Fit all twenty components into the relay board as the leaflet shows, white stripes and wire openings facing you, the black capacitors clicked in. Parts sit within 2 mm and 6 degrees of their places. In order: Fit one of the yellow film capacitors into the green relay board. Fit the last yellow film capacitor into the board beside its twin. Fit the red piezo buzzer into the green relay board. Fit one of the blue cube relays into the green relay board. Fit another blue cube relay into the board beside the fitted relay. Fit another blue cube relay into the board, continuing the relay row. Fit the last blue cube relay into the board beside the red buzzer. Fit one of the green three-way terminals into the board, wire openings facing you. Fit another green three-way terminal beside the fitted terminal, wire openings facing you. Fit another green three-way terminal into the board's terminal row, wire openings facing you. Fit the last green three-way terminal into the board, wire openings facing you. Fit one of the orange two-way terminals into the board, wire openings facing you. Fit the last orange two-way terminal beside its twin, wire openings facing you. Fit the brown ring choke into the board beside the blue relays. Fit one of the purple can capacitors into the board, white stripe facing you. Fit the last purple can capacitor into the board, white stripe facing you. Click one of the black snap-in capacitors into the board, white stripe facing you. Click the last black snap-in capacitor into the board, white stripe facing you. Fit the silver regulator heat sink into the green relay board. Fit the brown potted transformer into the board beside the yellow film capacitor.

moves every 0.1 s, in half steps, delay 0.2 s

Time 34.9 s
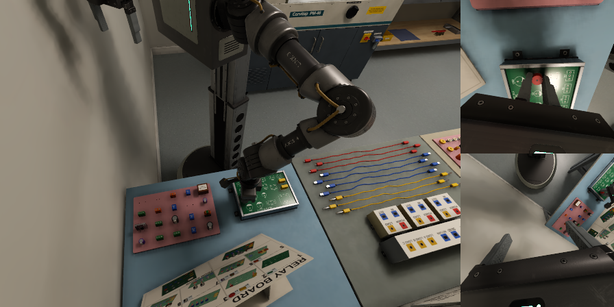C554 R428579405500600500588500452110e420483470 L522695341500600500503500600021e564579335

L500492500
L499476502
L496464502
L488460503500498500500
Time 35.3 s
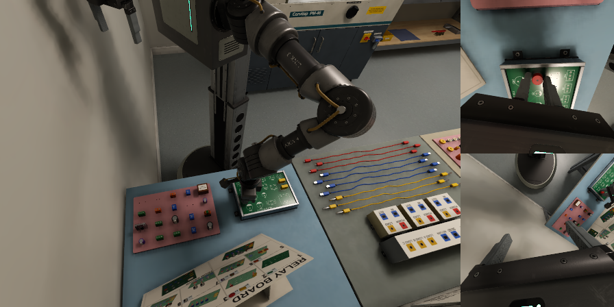C554 R428579405500600500588500452110e420483470 L522693341500600500503500600026e565578335

L471468505500496500503
L450482507500494500500e461506478
L430496507500490500500e434514465
L413500509498488499500
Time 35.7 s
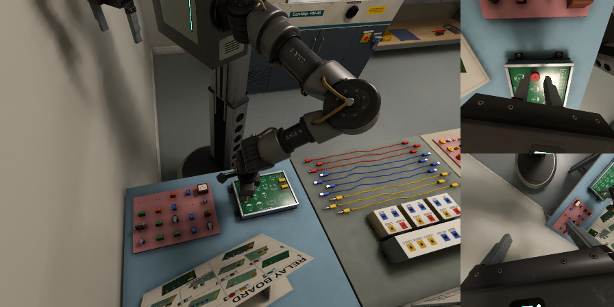C554 R428579405500600500588500452110e420483470 L519687342500600500501500600029e566577336

L403500512500486500500
L398498513500486500500
L400498512500486500500
L399500514500486500500
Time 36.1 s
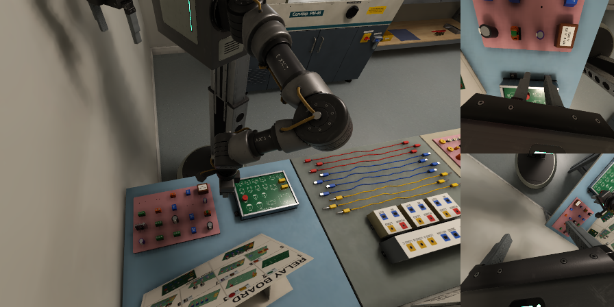C554 R428579405500600500588500452110e420483470 L498687344500600500491500600029e545581326

L402502514500488500500
L408502513500488500500e398510486
L420506510500490500500
L437516507500492500500
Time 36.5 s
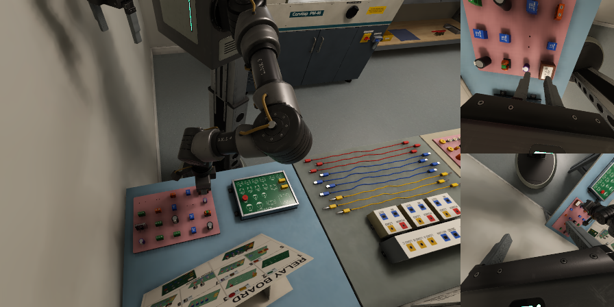C554 R428579405500600500588500452110e420483470 L481687346500600500483500599029e529584323

L457520507500494500500
L474516505500496500500
L486508502
L492504501
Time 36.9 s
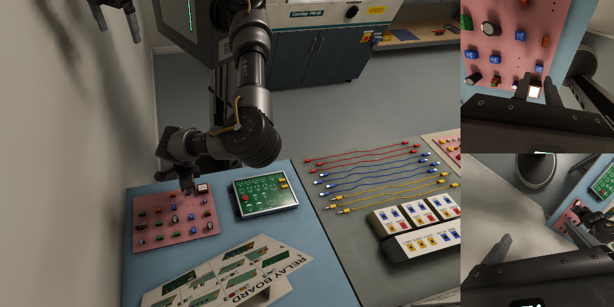C554 R428579405500600500588500452110e420483470 L469690348500600500478500597029e514587322

hold
hold
hold
hold
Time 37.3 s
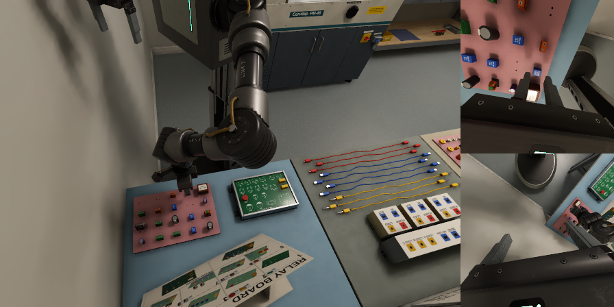C554 R428579405500600500588500452110e420483470 L467691348500600500477500597029e512588323

L500514500500498500500
L500528500
L502538501
L501536498
L500530500
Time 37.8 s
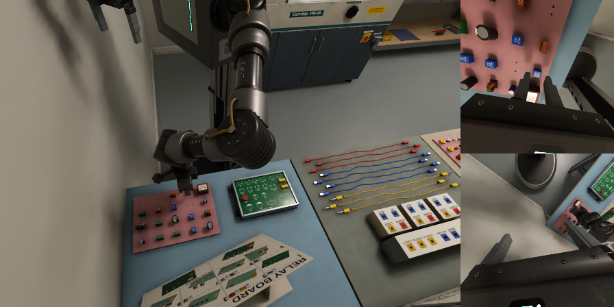C554 R428579405500600500588500452110e420483470 L468695348500600500476500597029e511591323

L500518500500500500485
hold
hold
hold
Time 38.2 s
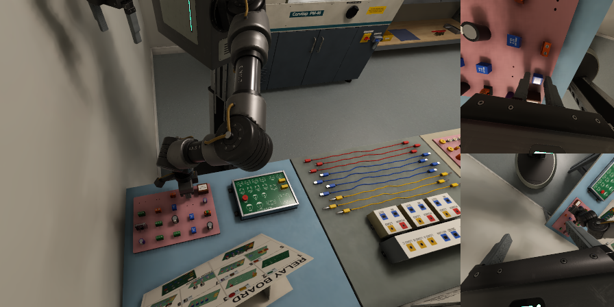C554 R428579405500600500588500452110e420483470 L468700348500600500477500597029e511594324

hold
hold
L500498500
L500486500
L502470501
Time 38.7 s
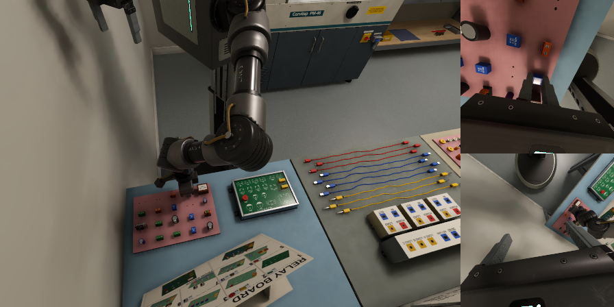C554 R428579405500600500588500452110e420483470 L468700348500600500476500597018e511594324

L506454502499492502500
L518450503500480500500
L535464504500458500500
L554484505500438500500e550488500
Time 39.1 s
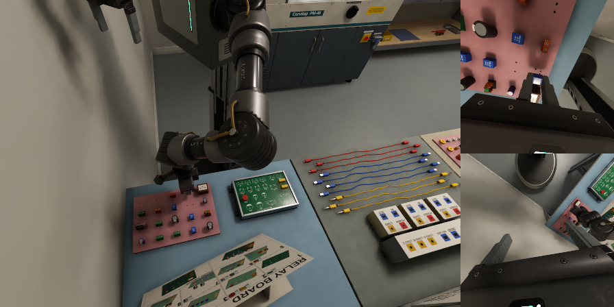C554 R428579405500600500588500452110e420483470 L468693348499600500473500596018e513591323

L572496507500418500500e568492503
L581500506500404500500
L588502509501396498500
L588500509501394498500
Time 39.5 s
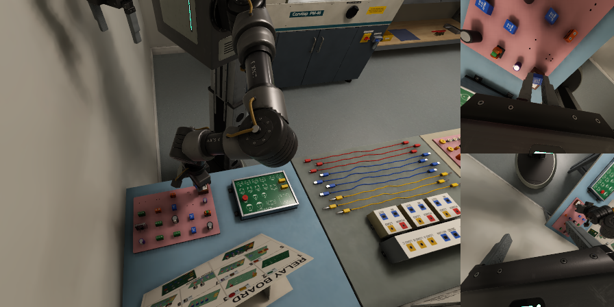C554 R428579405500600500588500452110e420483470 L480690349500600500432500573018e523587323

L588500509500394500500
L588500509500394500500
L588500509500394500500
L588500509500394500500
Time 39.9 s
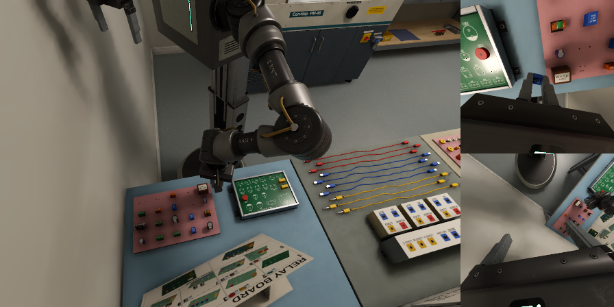C554 R428579405500600500588500452110e420483470 L498690351500600500400500508018e541587326

L588500509500394500500
L590500508500394500500
L590498508500394500500
L588498509500396500500
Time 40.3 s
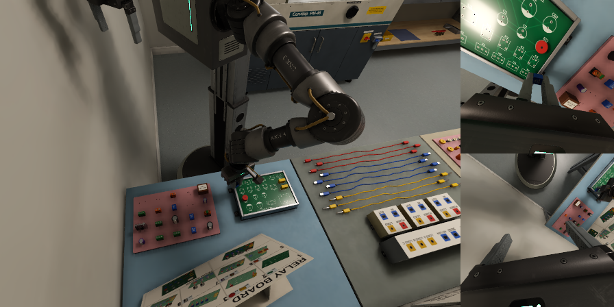C554 R428579405500600500588500452110e420483470 L516690352500600500422500438018e560582333

L583498510500402500500
L574500508500410500500
L561500506500424500500
L549502505500440500500
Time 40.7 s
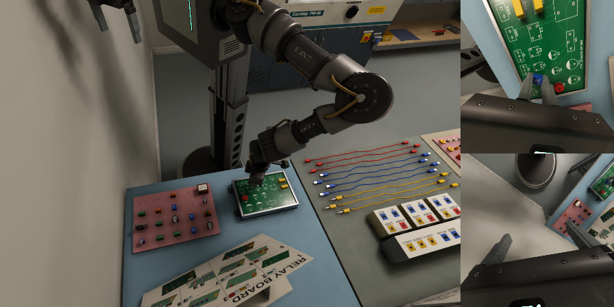C554 R428579405500600500588500452110e420483470 L534690354500600500482500402018e574575341

L533506503500460500500
L520512503500476500500
L509512502500488500500
L502508501
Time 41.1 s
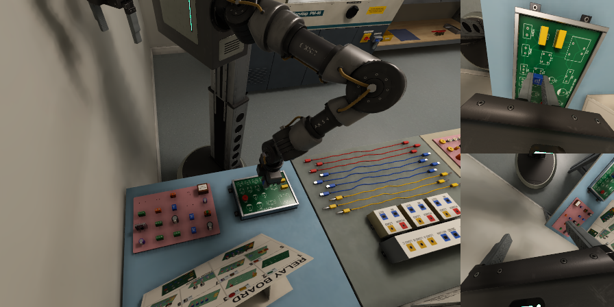C554 R428579405500600500588500452110e420483470 L543691355500600500521500402018e579570345

L498504499
L500502500
hold
hold
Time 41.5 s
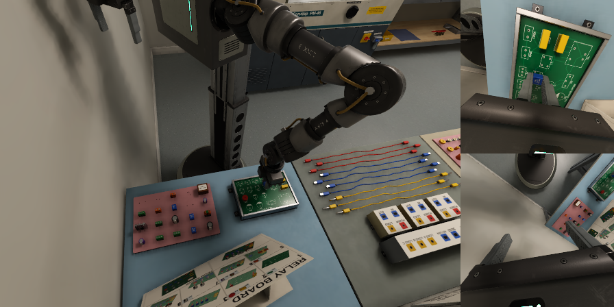C554 R428579405500600500588500452110e420483470 L543693354500600500523500403018e579571345

L499502502
L500506500
L500512500
L500514500
hold
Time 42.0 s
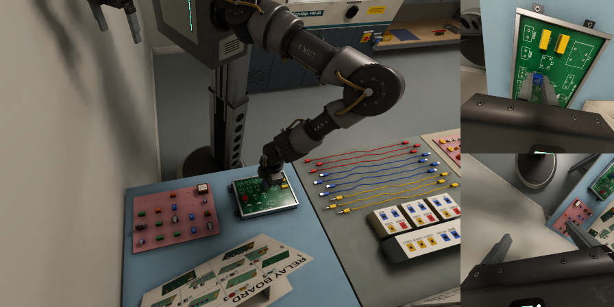C554 R428579405500600500588500452110e420483470 L543694355500600500523500403018e578571345

hold
L500504500500500500510
L500504500500500500505
hold
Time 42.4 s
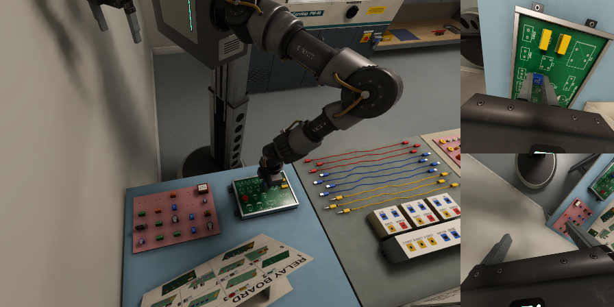C554 R428579405500600500588500452110e420483470 L543695355500600500523500403018e577572344

hold
hold
hold
L499496502
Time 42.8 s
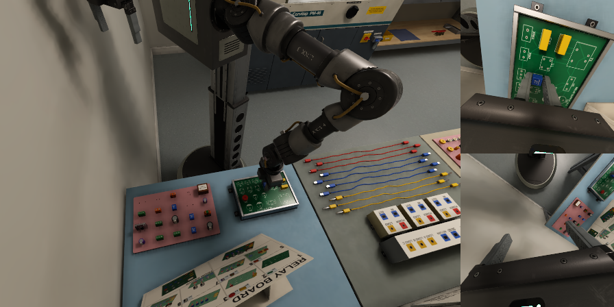C554 R428579405500600500588500452110e420483470 L544695354500600500523500403023e577572344

L499484502
L500470500
L498458499
L494456498500500500505
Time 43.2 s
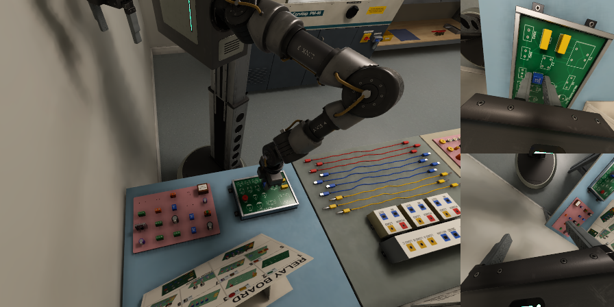C554 R428579405500600500588500452110e420483470 L543693355500600500523500403023e579570345

L479468492
L462486484
L438498473
L421502463
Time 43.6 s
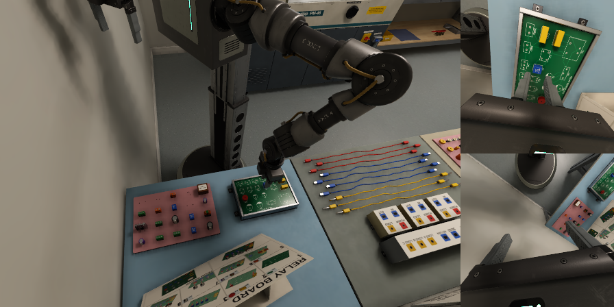C554 R428579406500600500588500452110e420483470 L540686353500600500523500403028e580568346

L407502457
L403500456
L400500457
L398498456
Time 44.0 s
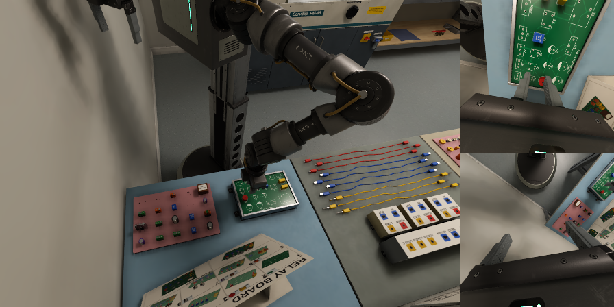C554 R428579405500600500588500452110e420483470 L522686345500600500523500403028e569576338

L400500457e414532458
L398500456e410526460
L398500456e409522464
L401500458
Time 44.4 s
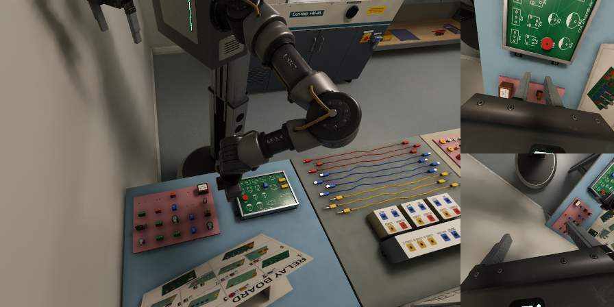C554 R428579405500600500588500452110e420483470 L504686337500600500523500403028e557582332

L407502460
L415506463
L429516469
L444524475
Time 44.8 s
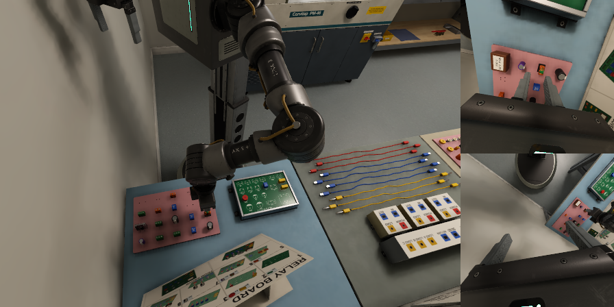C554 R428579405500600500588500452110e420483470 L485687329500600500523500403028e539587326

L465522483
L477514490
L489508494
hold
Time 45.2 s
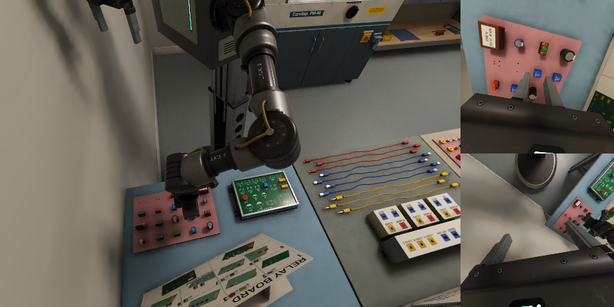C554 R428579405500600500588500452110e420483470 L474691324500600500523500403028e526591324

hold
hold
L500512500
L500526500
L502536501
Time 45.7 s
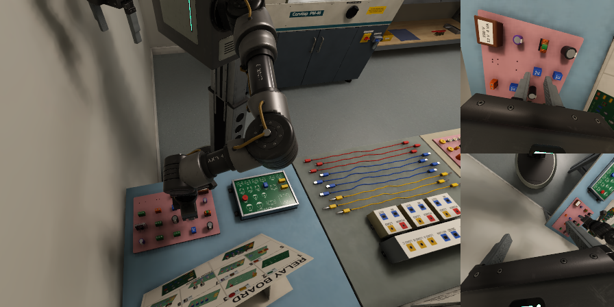C554 R428579405500600500588500452110e420483470 L473691324500600500523500403028e526592324

L502538501
L500530500
L499518502500500500486
L499506502
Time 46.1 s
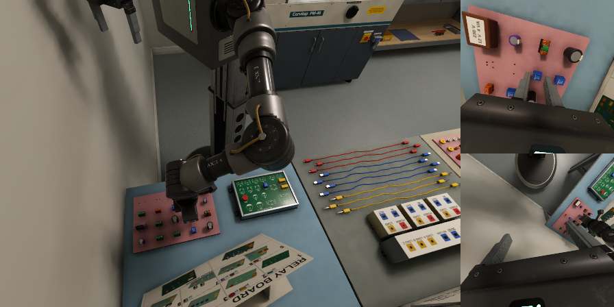C554 R428579405500600500588500452110e420483470 L473698324500600500523500403028e525595325

hold
hold
hold
hold
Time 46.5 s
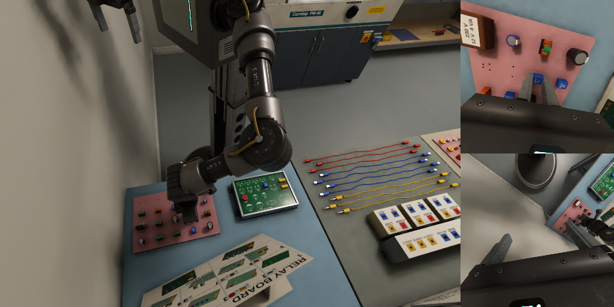C554 R428579405500600500588500452110e420483470 L473700324500600500523500403019e524596325

L500496500
L500484500
L500470500e505478494
L505452504500508500500
L514444508500522500500
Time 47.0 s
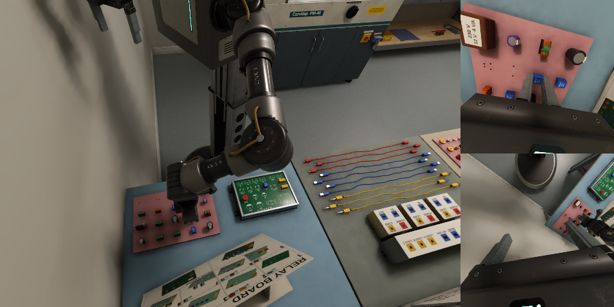C554 R428579405500600500588500452110e420483470 L474697324500600500523500403018e525595325

L529458515500542500500
L543480520500562500500
L559496527501582498500
L569498532501596498500
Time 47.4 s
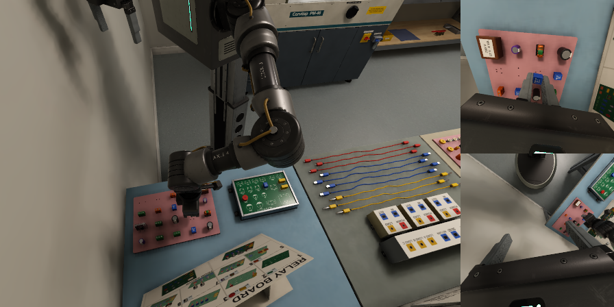C554 R428579405500600500588500452110e420483470 L477689326500600500503500400018e529590324

L572500534500602500500
L572500534500606500500e562480514
L573500535500606500500e562480517
L572498534500606500500e561478519
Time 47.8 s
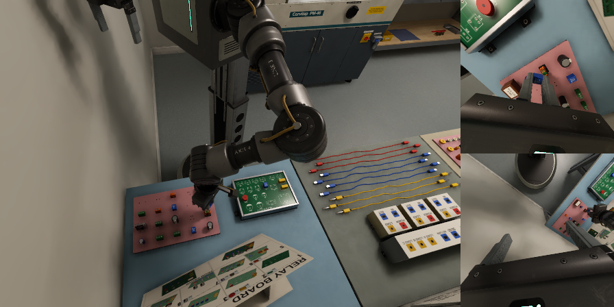C554 R428579405500600500588500452110e420483470 L491689332500600500440500420018e540587326

L573500535500608500500
L572500534502608501500
L573500535500606500500
L573500535500606500500
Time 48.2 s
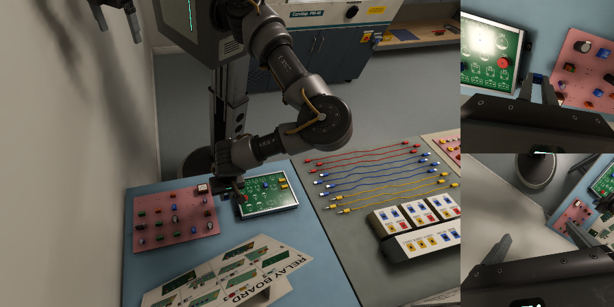C554 R428579405500600500588500452110e420483470 L506689339500600500402500482018e553583330

L573500535500608500500
L572500534500608500500
L569498532500600500500
L561498531500592500500
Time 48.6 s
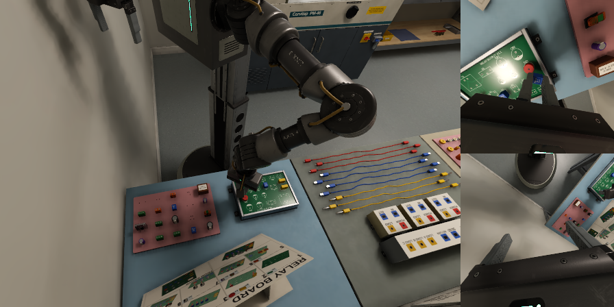C554 R428579405500600500588500452110e420483470 L523689347500600500421500562018e568577337

L552500524500576500500
L538504519500560500500
L526510512500542500500
L517518508500526500500
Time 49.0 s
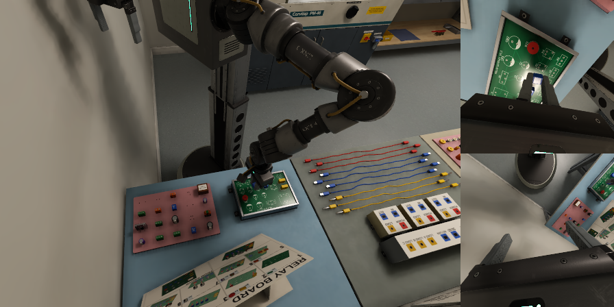C554 R428579405500600500588500452110e420483470 L533689351500600500461500592018e574574342

L509516504500512500500
L502512501
hold
L499502502
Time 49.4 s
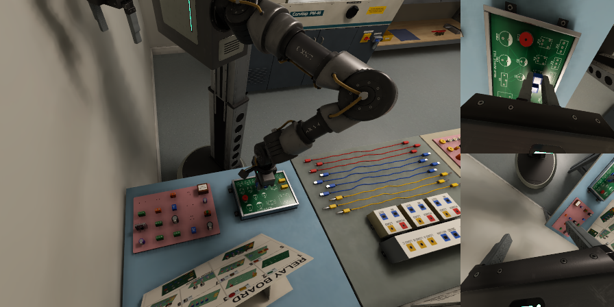C554 R428579405500600500588500452110e420483470 L536692353500600500477500597018e576573343

hold
hold
L500500500
hold
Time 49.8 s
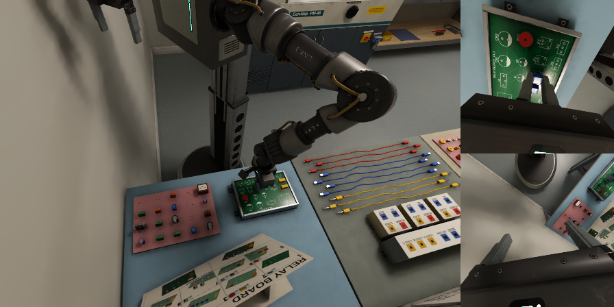C554 R428579405500600500588500452110e420483470 L536693353500600500476500597018e575574342

hold
L500502500
L500506500
L500512500
L499514502
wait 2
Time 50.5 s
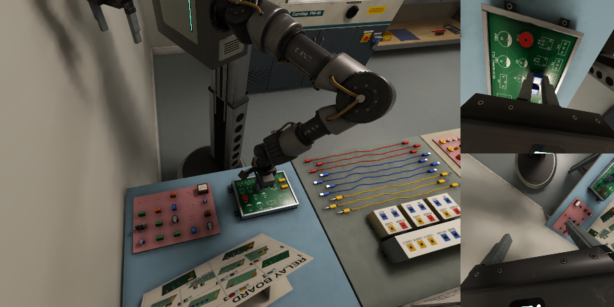C554 R428579405500600500588500452110e420483470 L536694353500600500476500597018e575575342

L500502500500502500510
L500502500500502500505
L500502500500500500500
hold
